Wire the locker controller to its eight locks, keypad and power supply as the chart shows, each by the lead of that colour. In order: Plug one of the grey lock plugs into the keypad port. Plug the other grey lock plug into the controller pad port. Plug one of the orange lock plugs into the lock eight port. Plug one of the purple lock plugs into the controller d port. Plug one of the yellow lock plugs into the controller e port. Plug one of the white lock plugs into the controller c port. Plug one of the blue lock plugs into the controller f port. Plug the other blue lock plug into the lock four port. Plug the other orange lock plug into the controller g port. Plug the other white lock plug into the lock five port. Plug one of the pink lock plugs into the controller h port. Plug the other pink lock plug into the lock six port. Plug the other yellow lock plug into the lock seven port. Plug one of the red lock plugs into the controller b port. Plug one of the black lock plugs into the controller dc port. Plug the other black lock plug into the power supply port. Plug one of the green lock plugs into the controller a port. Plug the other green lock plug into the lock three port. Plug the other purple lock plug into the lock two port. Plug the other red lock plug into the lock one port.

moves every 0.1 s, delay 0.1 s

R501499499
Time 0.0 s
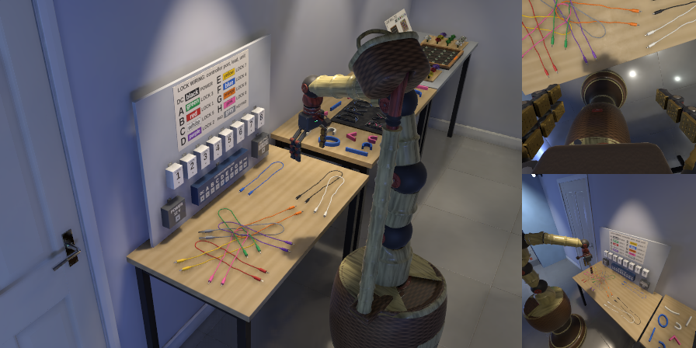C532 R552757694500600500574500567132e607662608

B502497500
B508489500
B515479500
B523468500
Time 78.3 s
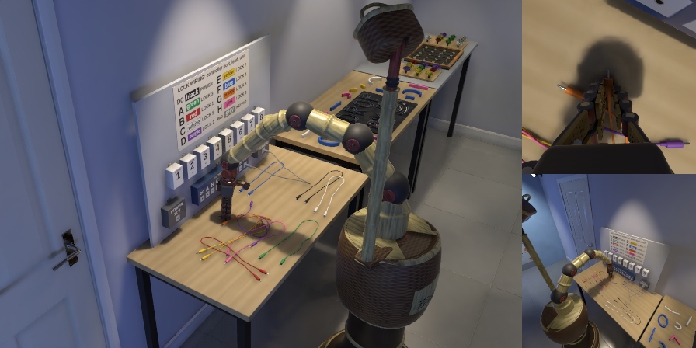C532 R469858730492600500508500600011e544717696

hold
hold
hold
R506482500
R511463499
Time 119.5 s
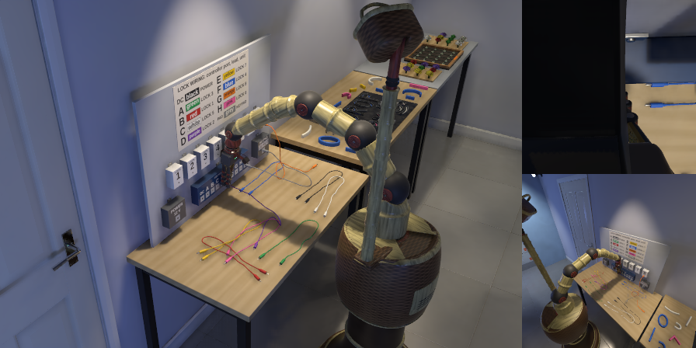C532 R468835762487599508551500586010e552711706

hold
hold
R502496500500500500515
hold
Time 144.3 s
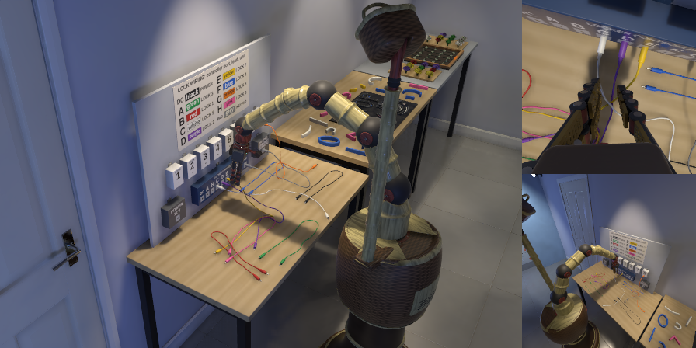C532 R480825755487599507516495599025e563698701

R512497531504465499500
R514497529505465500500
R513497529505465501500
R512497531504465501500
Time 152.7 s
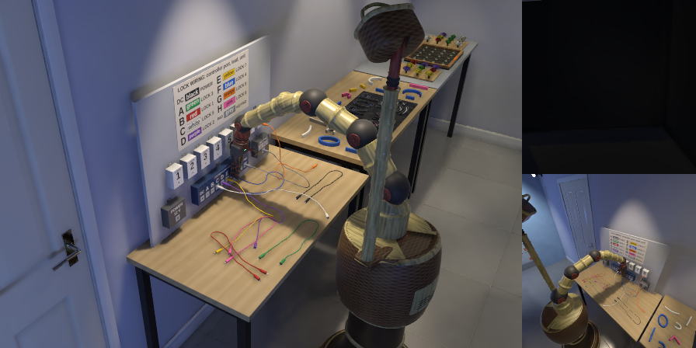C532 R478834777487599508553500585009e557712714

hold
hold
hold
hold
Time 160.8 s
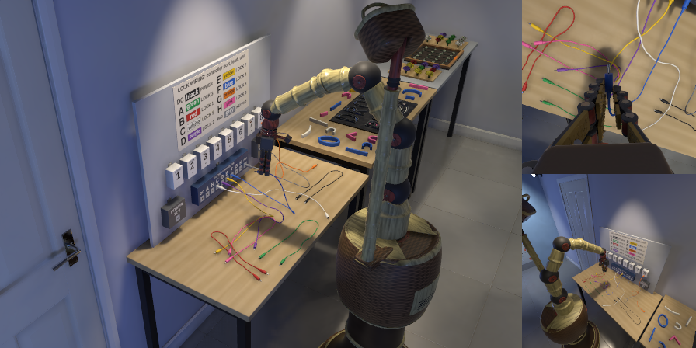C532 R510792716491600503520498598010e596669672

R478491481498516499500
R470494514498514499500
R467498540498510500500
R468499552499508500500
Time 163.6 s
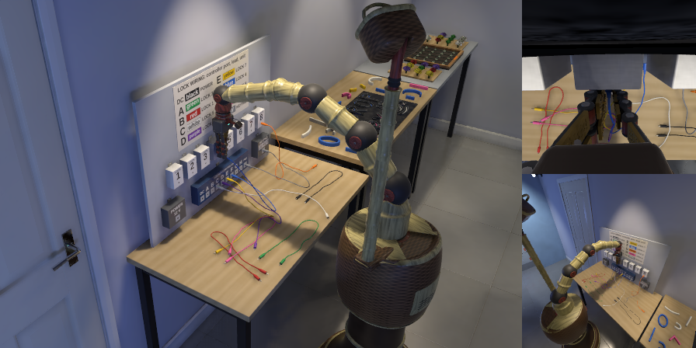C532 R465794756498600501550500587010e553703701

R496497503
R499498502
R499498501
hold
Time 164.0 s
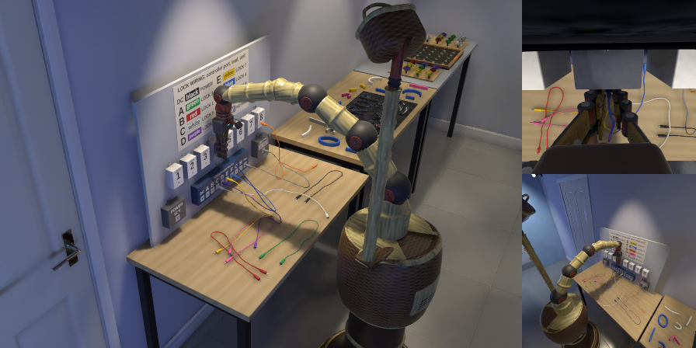C532 R465794756497600501550500587010e554701701

hold
R499498502501500502515
hold
hold
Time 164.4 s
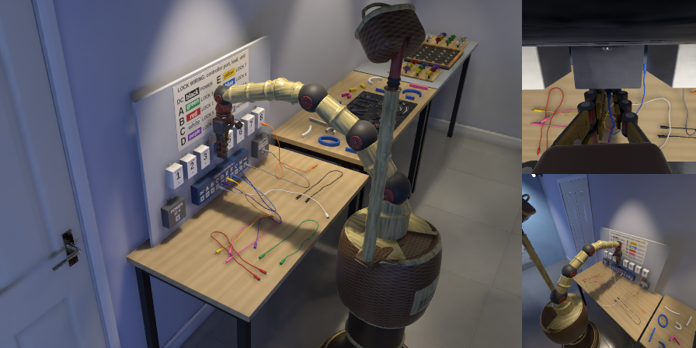C532 R465794756497600502550500587010e555701701

hold
hold
hold
hold
hold
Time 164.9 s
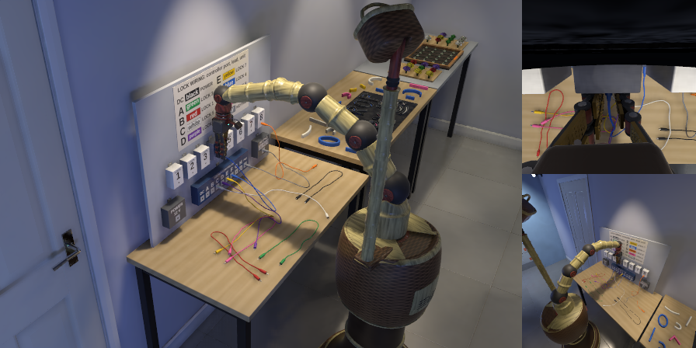C532 R464795757496600502550500587026e555701701

hold
hold
R507491496
R517479490
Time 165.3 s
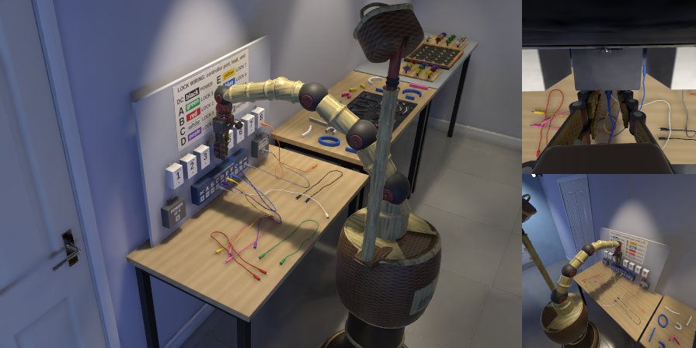C532 R465793756496600502550500587025e556699700

R532472487500502500500
R547476487500505500500
R555487500500511500500
R555496519500517500500
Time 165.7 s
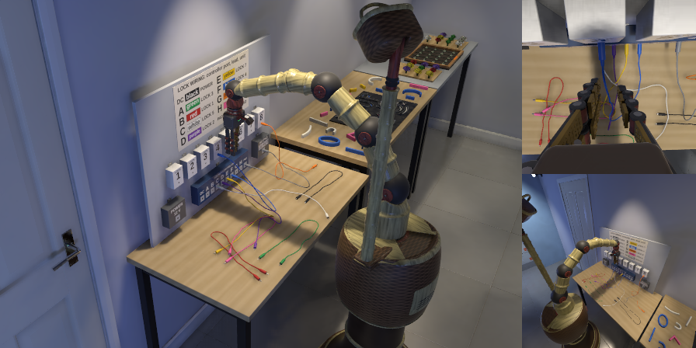C532 R482785752495600504557500582025e570685694

R552503533499521500500
R551506538499523500500
R551506537500523500500
R551503536501522500500
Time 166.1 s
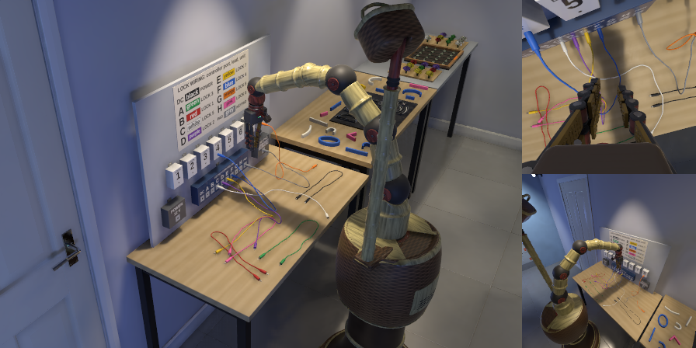C532 R503787767495600504580501561025e581681697

R552503536501522499500
R552503537501523499500
R552504534501524500500
R554504528501525500500
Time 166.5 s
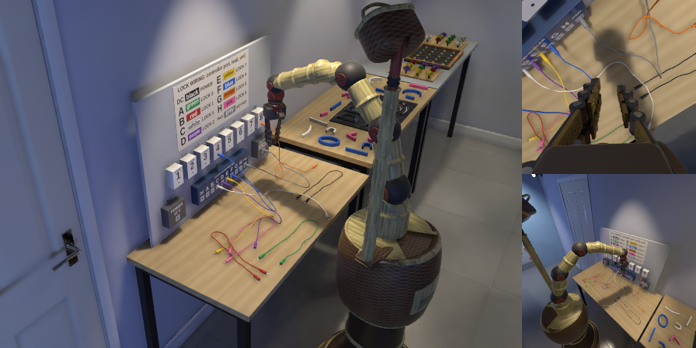C532 R524789782497600506595501531025e589680702

R554508524501526499500
R550515525501526499500
R542523532502523499500
R535527540501520499500
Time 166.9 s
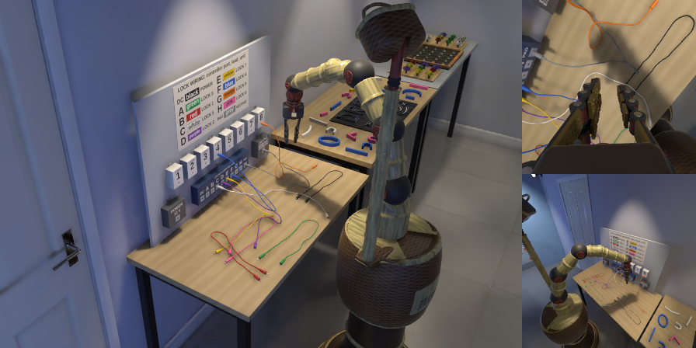C532 R545796793499600508600501495025e596681707

R531529545501519499500
R530530546501518499500
R531529544502518500500
R531528544502518500500
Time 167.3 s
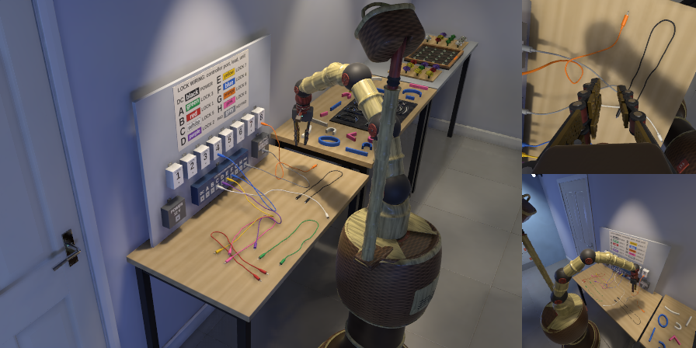C532 R558809813502600508595500468025e596691722

R530527544502518499500
R529528544502517499500
R527526540502516500500
R523522534501514500500
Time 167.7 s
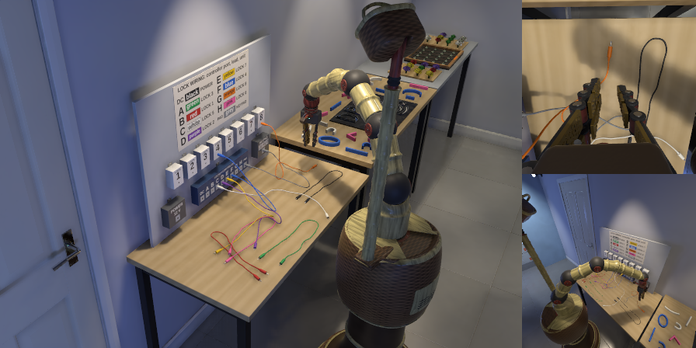C532 R570821831505600508584500445025e599704737

R515513523501509500500
R506505510502504499500
hold
hold
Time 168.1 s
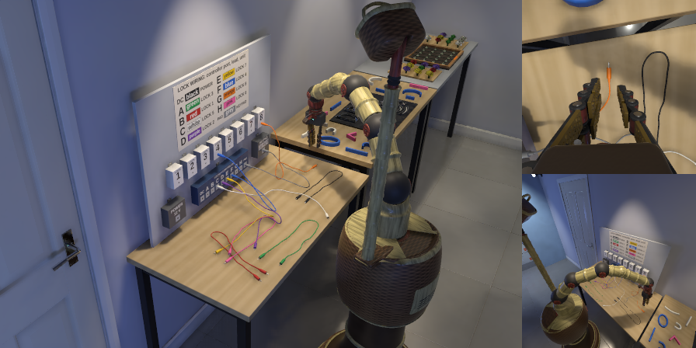C532 R574825838506599508578500438025e599709741

hold
hold
hold
R499498499
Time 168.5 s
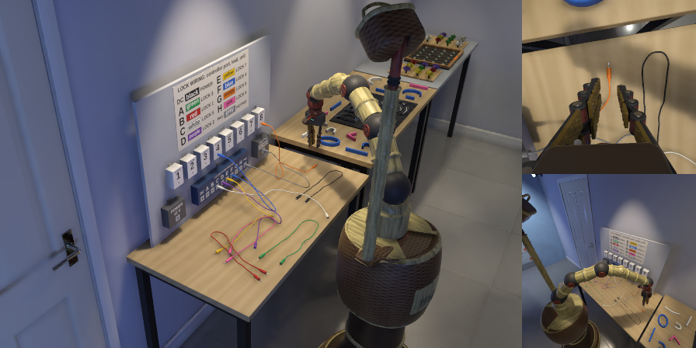C532 R574825838506599508579500438025e599709741

hold
R499498498
hold
hold
R500515498500501500500
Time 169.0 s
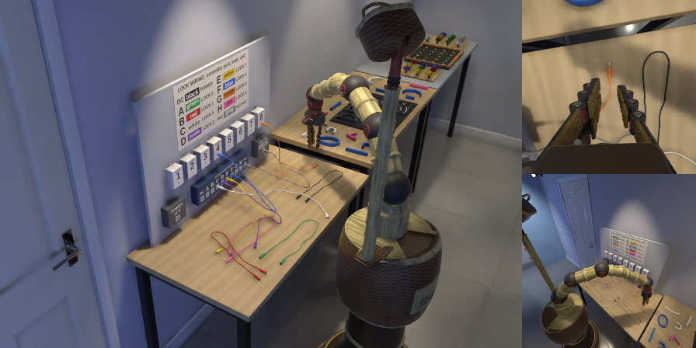C532 R574825838506599508579500438025e599709741

R500532497
R500547497499502500500
R499547498
R500547497
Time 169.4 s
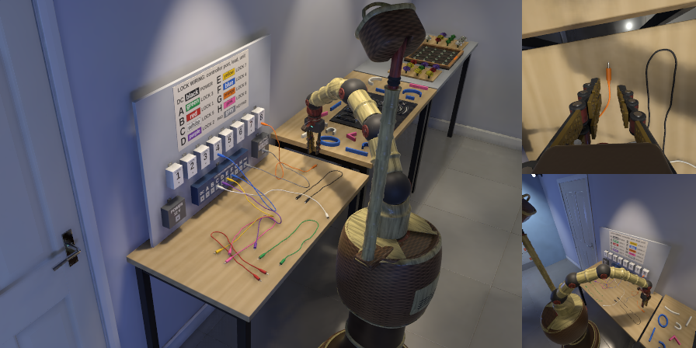C532 R574840837507600507577499436025e598719746

R500541497501501501500
R500528497
R500515498
R500507499501500500500
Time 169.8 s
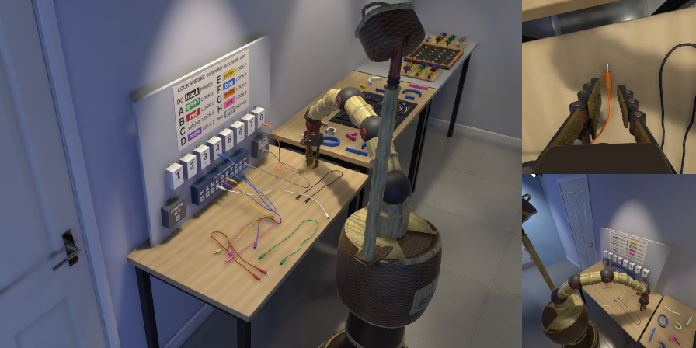C532 R573855837506600507577500436025e597726749

R500505498
R500503498
hold
hold
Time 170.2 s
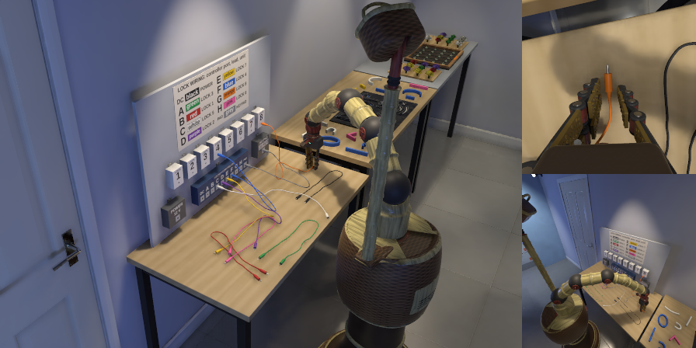C532 R573857837506600508576500436025e596727750

R500500499500500500475
hold
R501500498
R501500498
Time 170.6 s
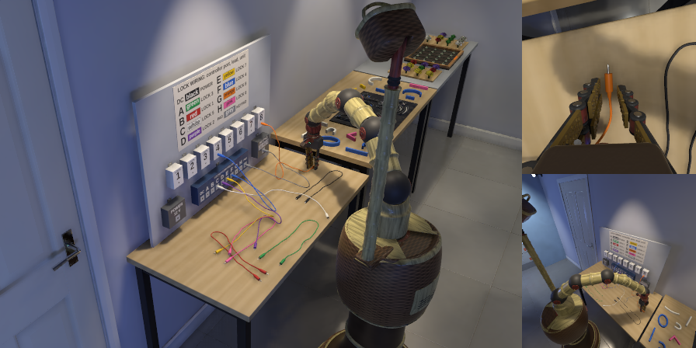C532 R573857837506600508577501436025e596727750

hold
hold
hold
hold
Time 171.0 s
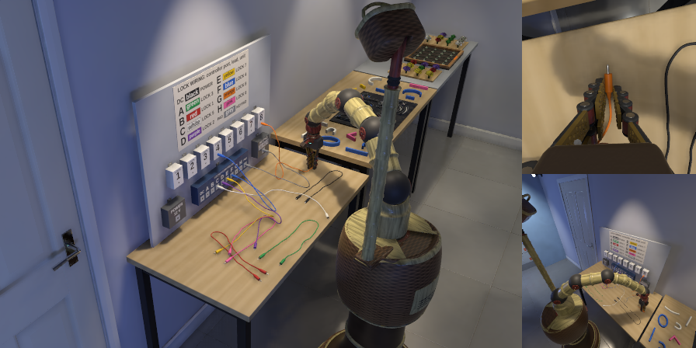C532 R573858837506600508576501436011e596727750

hold
hold
hold
hold
R497482495500497499500
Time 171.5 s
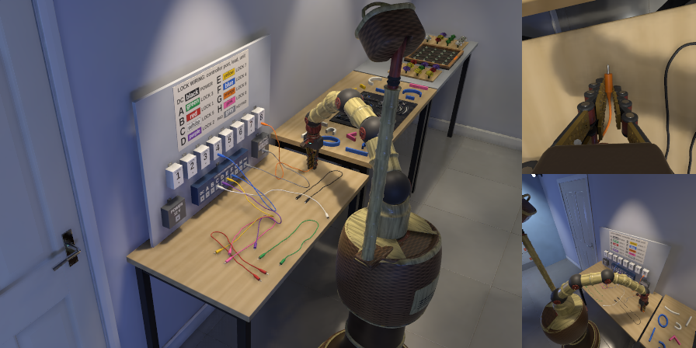C532 R573858837506600508576501436010e596727750

R494463491500493499500
R491445490501489500500
R489441487500486500500
R481449479500481500500
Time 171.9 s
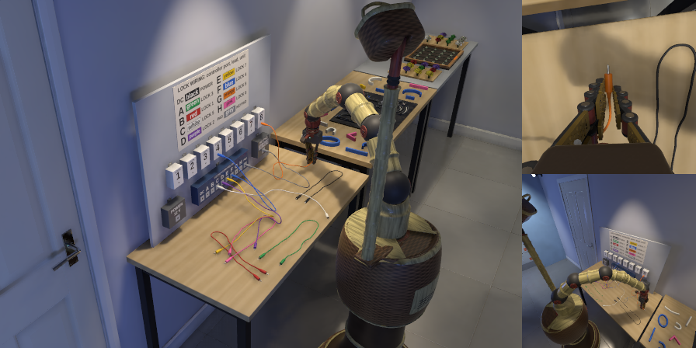C532 R571843834505599509583501445010e597714742

R472461469500477499500
R465477459500475499500
R462487455500474500500
R461494452500473500500
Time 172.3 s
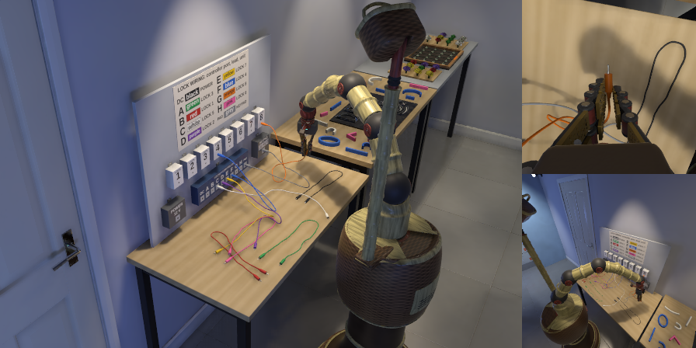C532 R559829820503599512597500475010e593701730

R461496452500474500500
R461496452500474500500
R462496452500474501500
R462495452500474501500
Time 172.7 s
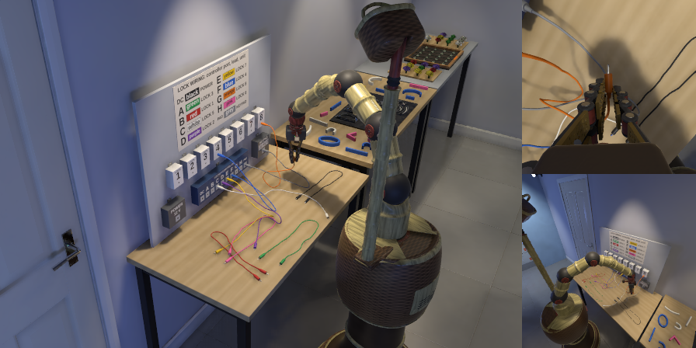C532 R543828801499599513599499514010e587695718

R462496452499474501500
R462496452499474500500
R461496454500474501500
R457496459500472501500
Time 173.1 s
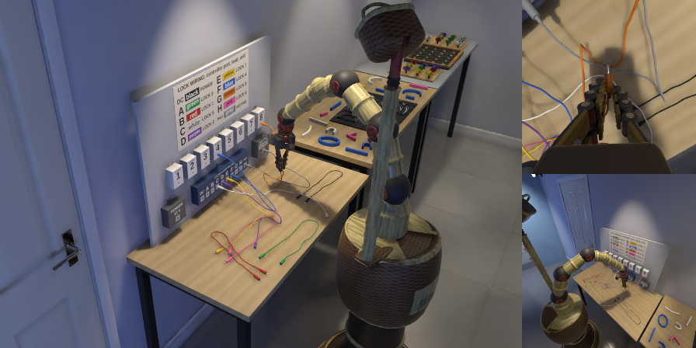C532 R524827778493599512584499554010e582691708

R453497468500471501500
R449500491500473501500
R449505513499477501500
R455515524499485502500
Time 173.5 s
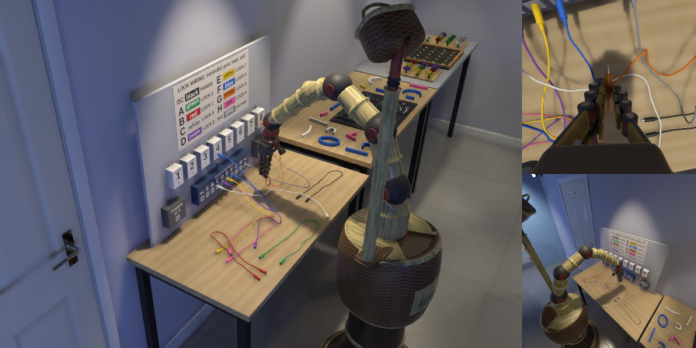C532 R503827772490599508558499582010e572696708

R465523523500492502500
R475519517
R482507513
R491499507
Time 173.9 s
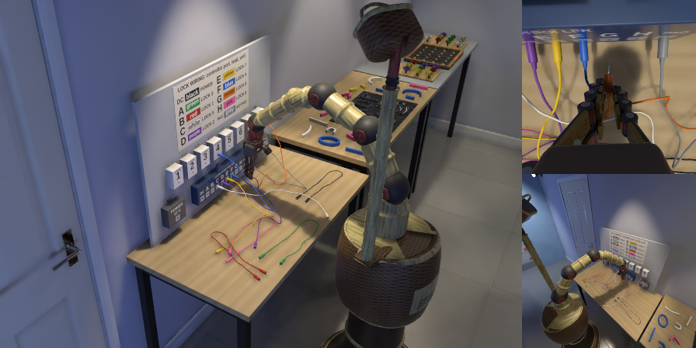C532 R491835780488599507552500586010e564708715

Re492506507
R501499501
hold
hold
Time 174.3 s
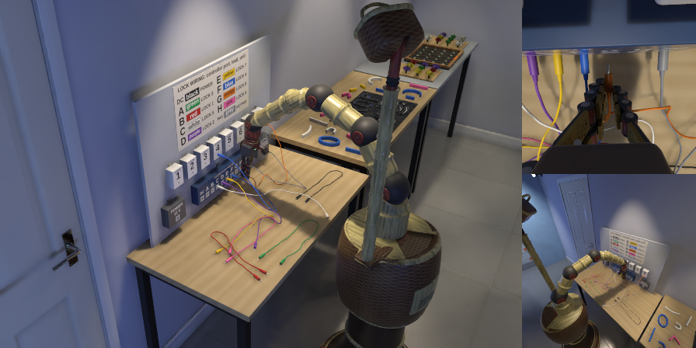C532 R490835781488599507552500585010e563708716

R498499505500499500500
R494499508501499501500
R493500508
R494499506
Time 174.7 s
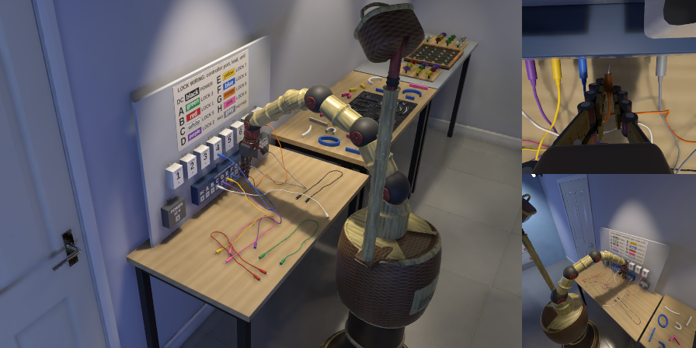C532 R488836783487599508551500586010e562710717

R495496504
R494495505
R491494507
R487494509
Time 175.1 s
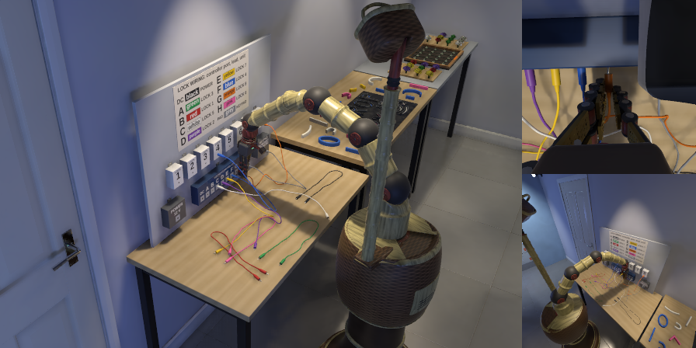C532 R487836784489599507551500586010e560713718

R484494511
R483493512
hold
hold
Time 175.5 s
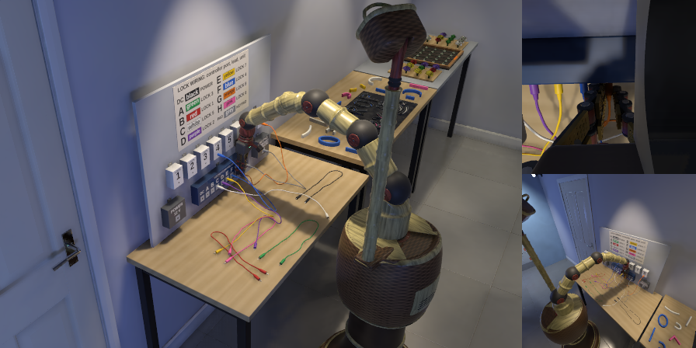C532 R483835786487599507551500586011e560714718

R500495502
R502496500
R503496500
hold
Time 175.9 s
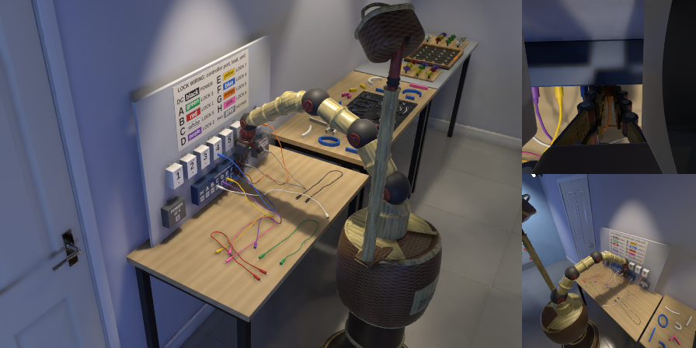C532 R483835786485598510551499586011e560713718

hold
hold
hold
hold
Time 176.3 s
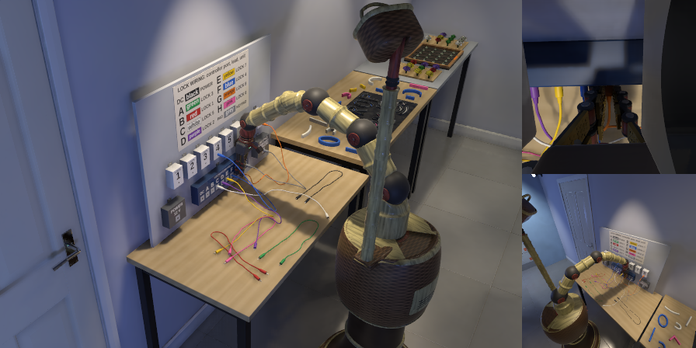C532 R483835786486599509551500586010e560713718

hold
hold
hold
hold
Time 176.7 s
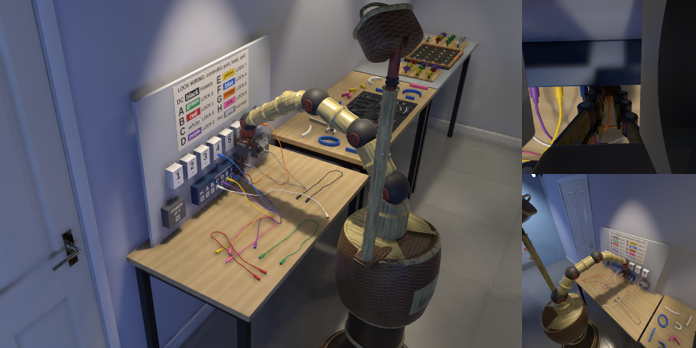C532 R483835786486599509551499586010e560713718

hold
hold
hold
hold
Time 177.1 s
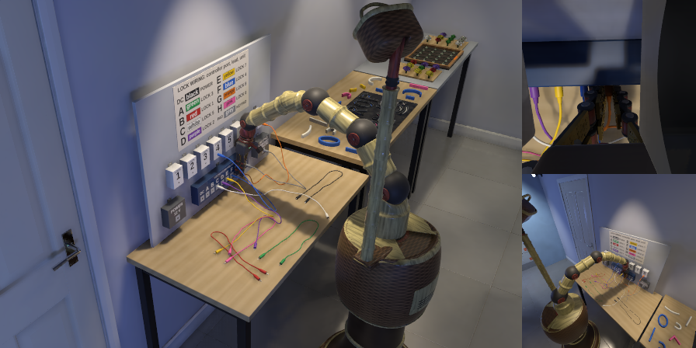C532 R483835786486599509551499586010e560713718

hold
hold
hold
hold
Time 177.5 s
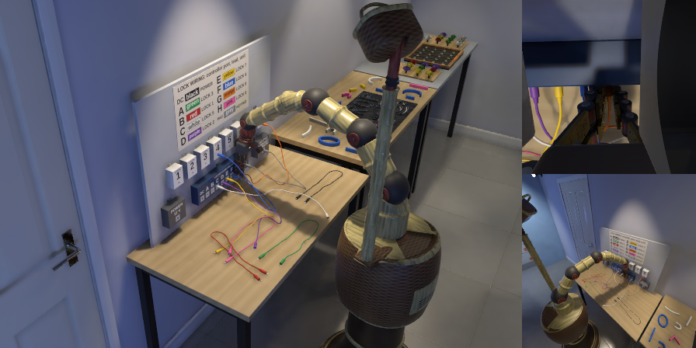C532 R483835786486599509551499586010e560713718

R503497500499500499515
hold
hold
hold
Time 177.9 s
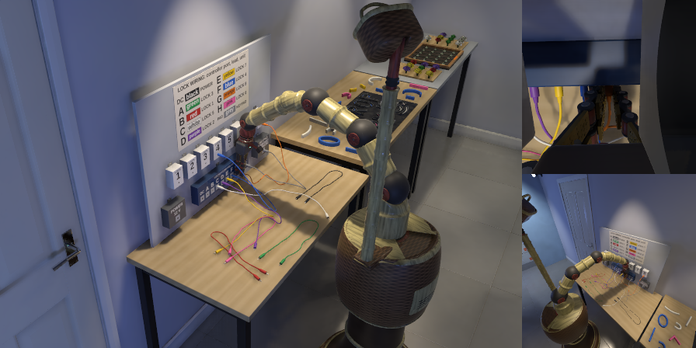C532 R483835786486599509551500586010e560713718

R502498500
hold
hold
hold
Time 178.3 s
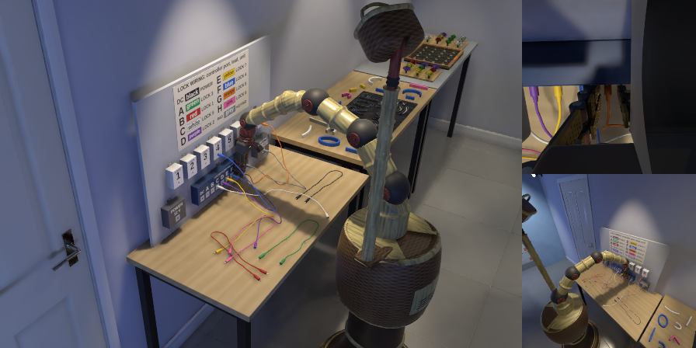C532 R483835786487599508551500586026e560713718

R504496498
R513484493
R525473486500499500500
R540472477500498500500
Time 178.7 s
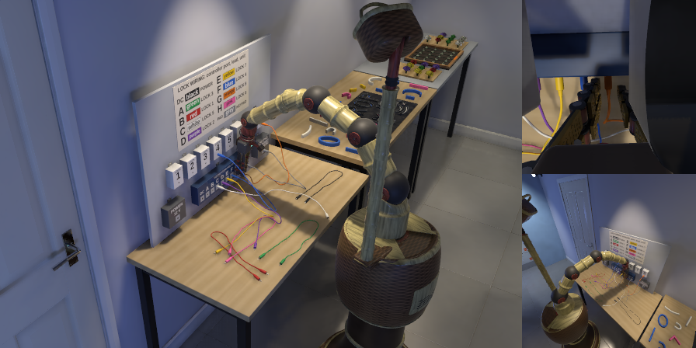C532 R487830783487599508551500586025e564706715

R552481470499495499500
R556490469499491499500
R555496470499488498500
R556500470498487497500
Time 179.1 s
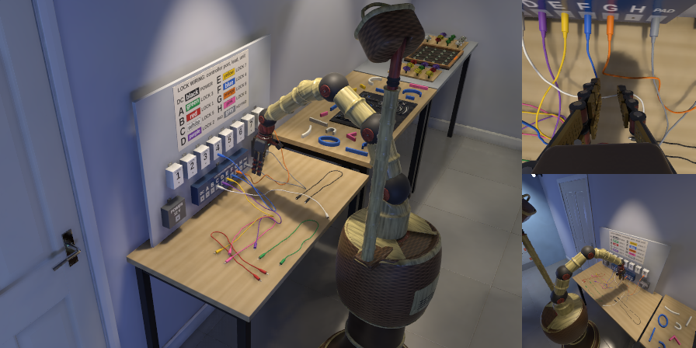C532 R509825771486599507540499591026e577691707

R556500469498486497500
R557499469499485498500
R558498469499485498500
R558499469499485498500
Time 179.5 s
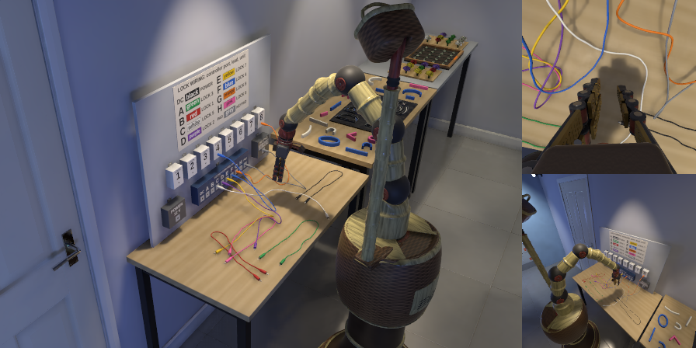C532 R536825756488599503518500598026e590682699

R557500470499485497500
R556499470499485497500
R556499470499485497500
R556499470500486497500
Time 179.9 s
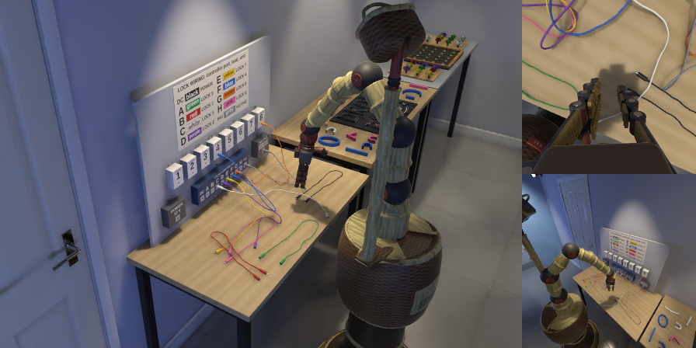C532 R556825745490599500499500600026e603676690

R555500471500486497500
R548499474499488498500
R538499480499490498500
R521499489
